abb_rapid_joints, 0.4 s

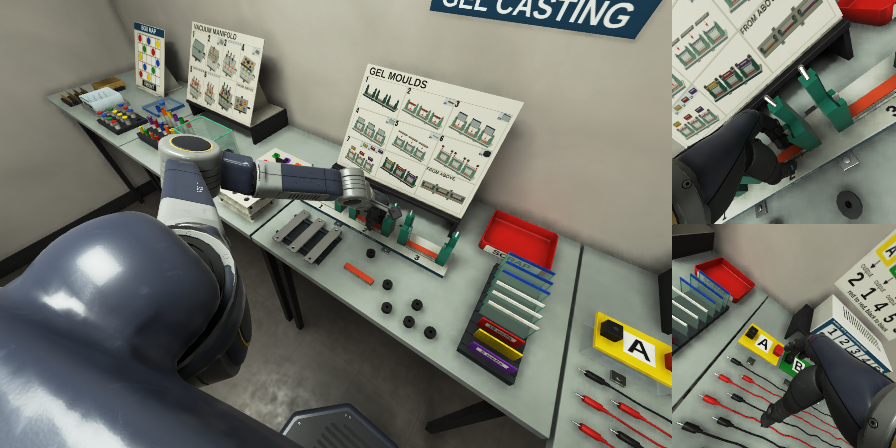R joints 80 66 -63 111 62 -87 17, 452 -360 203, 0 0 -100, 100 0 0, 96, tips 15 -12 123, 21 106 124, 4 106 125, -13 107 122, -28 104 102. L joints 54 82 -110 86 52 -42 52, 576 272 31, 0 1 -100, -100 1 0, 24, tips 15 -27 125, 24 -66 125, 6 -67 125, -10 -40 62, -22 -40 57. Torso joints 559. Base. Head 37 49. Camera 96 47 618, 52 40 -75, 60 -80 0
T_ROB_R: MoveAbsJ [80.4,65.6,-63.4,111.2,61.5,-86.9,17.1], vmax, fine, tool0;
T_ROB_R: g_MoveTo 96.0;
T_ROB_R: Set_thumb [14.9,-12.0,123.1];
T_ROB_R: Set_index [21.1,105.6,124.2];
T_ROB_R: Set_middle [4.0,106.3,125.3];
T_ROB_R: Set_ring [-12.5,106.7,121.6];
T_ROB_R: Set_little [-28.2,104.4,102.2];
T_ROB_L: MoveAbsJ [54.1,81.5,-110.2,85.7,51.5,-41.8,52.1], vmax, fine, tool0;
T_ROB_L: g_MoveTo 24.1;
T_ROB_L: Set_thumb [15.4,-27.1,124.7];
T_ROB_L: Set_index [23.5,-65.9,125.2];
T_ROB_L: Set_middle [6.0,-66.6,125.2];
T_ROB_L: Set_ring [-9.9,-40.0,62.5];
T_ROB_L: Set_little [-21.7,-39.6,56.8];
Set_torso [559.4];
Set_base [0.0,0.0,0.0];
Set_head [37.1,48.7];

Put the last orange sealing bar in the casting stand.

T_ROB_R: MoveAbsJ [80.4,65.7,-63.3,111.2,61.6,-86.9,17.1], vmax, fine, tool0;
T_ROB_L: MoveAbsJ [54.8,83.5,-109.4,87.9,53.0,-43.0,52.1], vmax, fine, tool0;
T_ROB_L: g_MoveTo 23.9;
T_ROB_L: Set_thumb [15.6,-26.9,124.2];
T_ROB_L: Set_index [23.5,-65.6,125.2];
T_ROB_L: Set_middle [5.9,-66.4,125.2];
T_ROB_L: Set_ring [-9.9,-40.1,65.2];
T_ROB_L: Set_little [-20.9,-39.0,59.0];
Set_base [0.0,-0.1,0.0];
